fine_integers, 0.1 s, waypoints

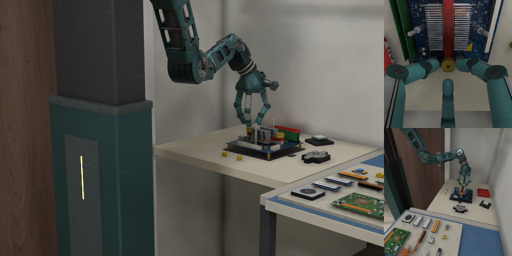R 531 52 84, 0 0 -100, -83 55 0, 30, tips 0 -24 153, 20 11 152, -20 11 152. Base. Camera -990 -1037 496, 73 64 -23, 66 -75 -1
53066,5205,8358,-14794,27651,6,2957,0,-2393,15266,1957,1130,15245,-1968,1136,15212,0,0,0

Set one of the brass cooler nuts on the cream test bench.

52915,5074,6558,-14818,27654,12,3453,0,-2575,15263,2200,1251,15256,-2221,1262,15222,34,-1,4
